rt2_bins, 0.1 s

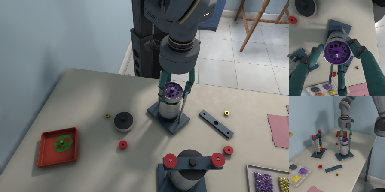R 398 -269 166, -1 -1 -100, -93 37 0, 74. Base. Camera 668 -539 657, -50 30 -81, 54 84 -2

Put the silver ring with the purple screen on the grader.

0 128 128 126 128 128 128 128 128 128 128
